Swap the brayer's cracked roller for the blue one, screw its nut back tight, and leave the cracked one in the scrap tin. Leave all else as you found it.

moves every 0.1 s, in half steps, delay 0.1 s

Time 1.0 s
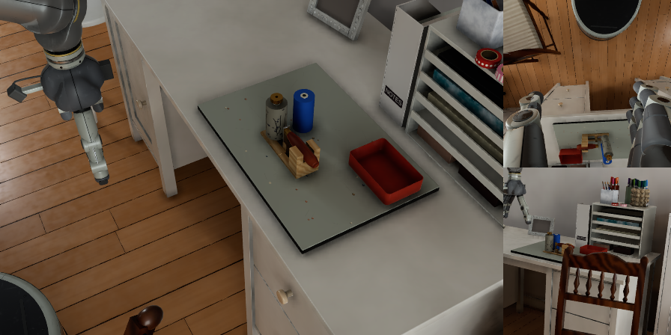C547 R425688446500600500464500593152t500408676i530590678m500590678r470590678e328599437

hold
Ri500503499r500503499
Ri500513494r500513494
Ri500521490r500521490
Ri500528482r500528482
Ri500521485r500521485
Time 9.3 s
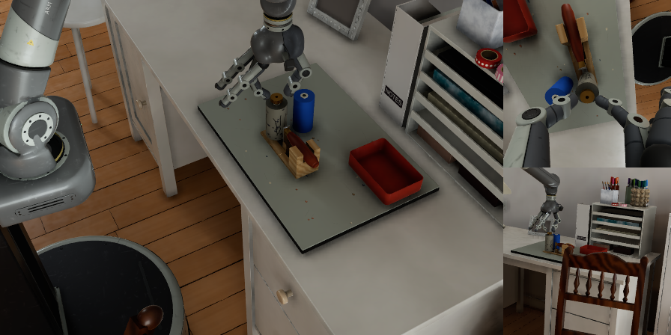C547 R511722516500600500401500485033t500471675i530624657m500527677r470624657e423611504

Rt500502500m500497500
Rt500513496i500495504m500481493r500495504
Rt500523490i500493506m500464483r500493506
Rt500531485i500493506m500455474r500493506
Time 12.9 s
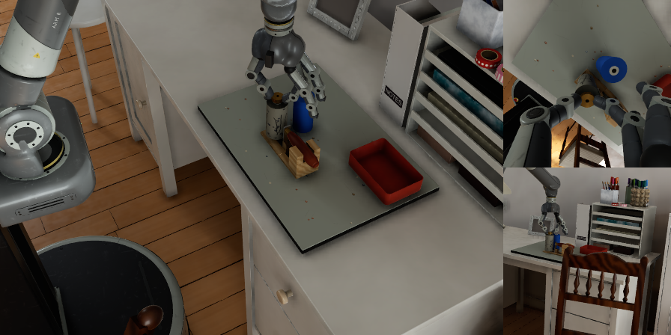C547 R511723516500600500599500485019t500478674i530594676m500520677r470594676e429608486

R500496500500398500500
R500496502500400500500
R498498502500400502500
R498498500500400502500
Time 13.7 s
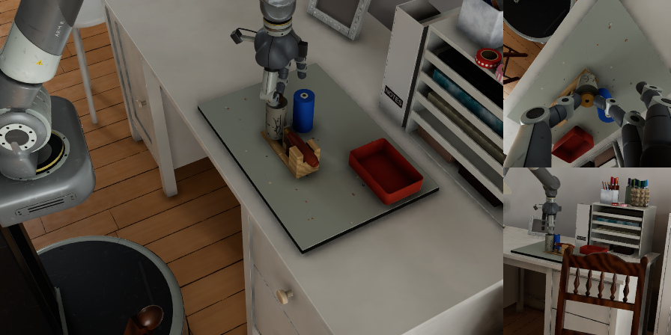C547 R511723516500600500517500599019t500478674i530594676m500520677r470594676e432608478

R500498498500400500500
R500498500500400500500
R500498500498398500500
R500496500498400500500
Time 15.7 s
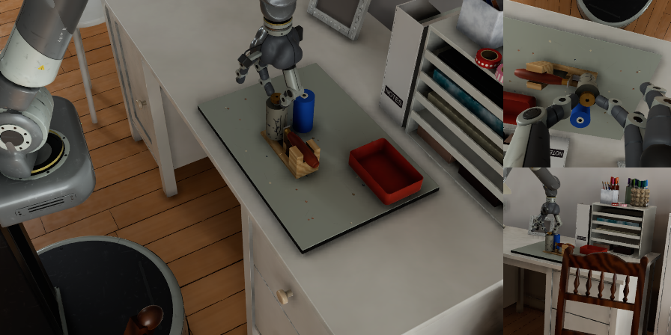C547 R511722516500600500456500590030t500472675i530605671m500526677r470605671e433608476

R500500500500600500500i500513491r500513491
R500500500500600500500i500509493m500501500r500509493
R500500502500600500500i500507495r500507495
R500500500500600500500
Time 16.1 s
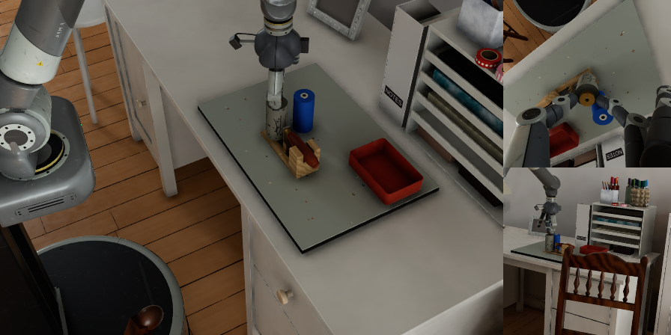C547 R511723516500600500532500595034t500470676i530622660m500527678r470622660e431608480

R500500500500600500500i500502498r500502498
R500500500500600500500
R500500500500600500500
R498500500500602498500i500503497r500503497
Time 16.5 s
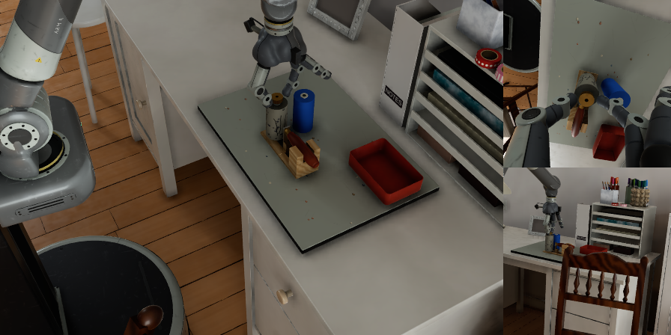C547 R511723516500600500589501546034t500470676i530622659m500528678r470622659e430608484

R498500500500602498500
R500500500500600500500i500504496r500504496
R502500500500600500500
R500500500500604500500
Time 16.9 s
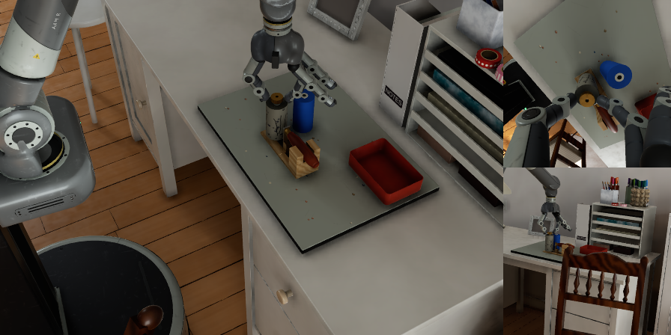C547 R511723516500600500596500471034t500470676i530622660m500528678r470622660e428608488

R498500500500606500500i500504496r500504496
R500500500500606500500
R500500500500606500500
R500500500500604500500
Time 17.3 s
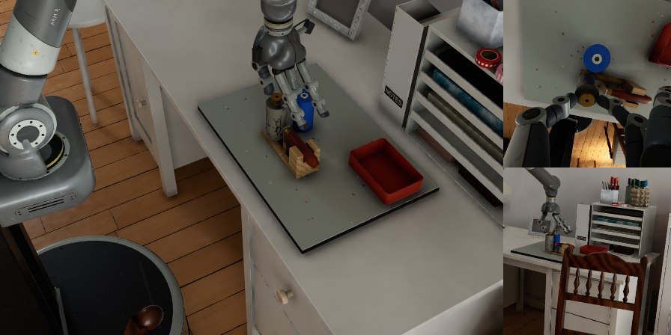C547 R511723516500600500545500411034t500470676i530622660m500528678r470622660e427609492

R500500502500604500500
R500500500500606500500
R500500500500606500500
R500500500500606500500
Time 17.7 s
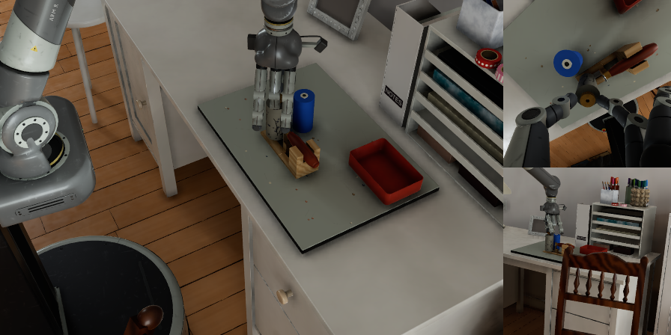C547 R511723516500600500466500406034t500470676i530622660m500528678r470622660e425609497

R500500500498606500500
R500500500498606500500
R500500500500604500500
R500500500500604500500
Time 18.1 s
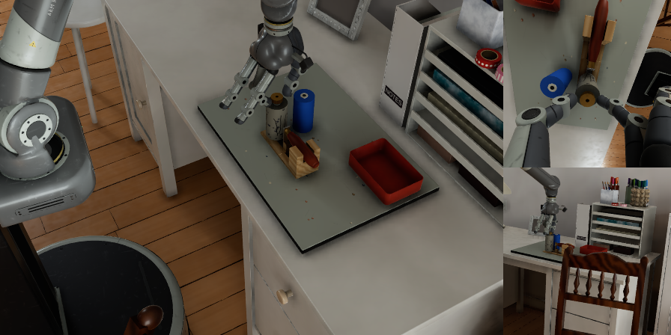C547 R511723516500600500408500460034t500470676i530622660m500528678r470622660e423611503

R500500500500596500500
R498500500500570500500e489516541
R498502498498546500500e483528566
R500502500498538500500e481544584
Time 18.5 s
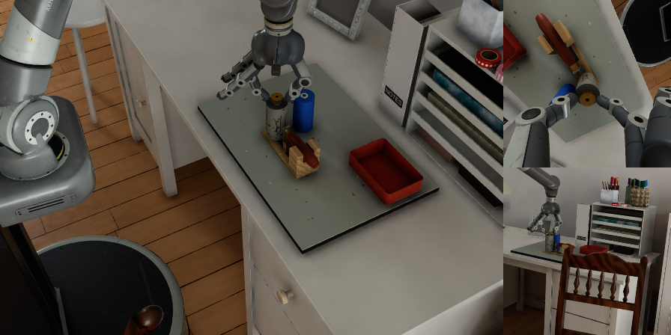C547 R511723516500600500402500521034t500470676i530622660m500528678r470622660e420615513

R500500502500538500500e482554590
R500498500500536500500t500503500i500503497m500497500r500503497e485560585
R502498500500522500500t500504500m500495500e491546557
Rt500504500e498526528
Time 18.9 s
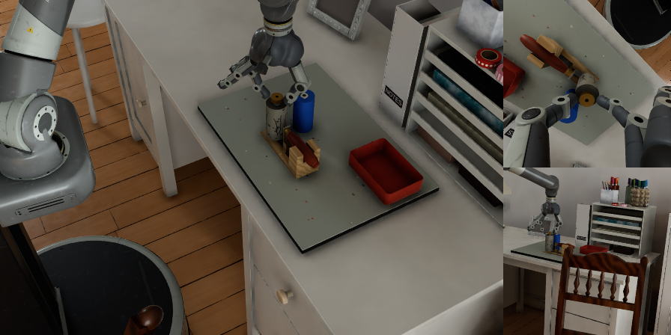C547 R511722516500600500412500547032t500471676i530621660m500527678r470621660e417626530

Rt500504500m500495500
Rt500504500m500495500
Rt500504500
Rt500504499i500503497m500493498r500503497
Rt500516494i500500499m500475489r500501499
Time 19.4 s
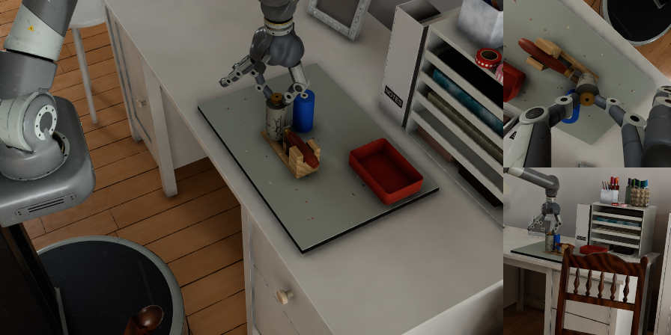C547 R511722516500600500412500548023t500475676i530621661m500522679r470621661e417627531

Rt500527487i500497502m500459477r500497502
R500502498t500530485i500494505m500455473r500494505
R500502498t500531485i500495504m500454473r500493505
Rt500530486i500496503r500495504
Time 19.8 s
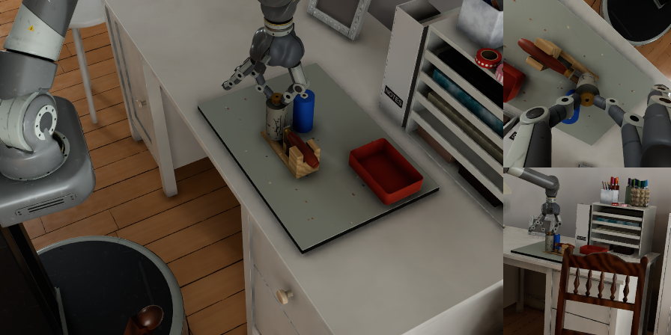C547 R511723516500600500412500548019t500478675i530613667m500520677r470612667e417627531

Ri500496502r500496503
Ri500496502r500495503
hold
R498502500500480500500i500494504r500498501
R498502500500438500500i500492505r500496502
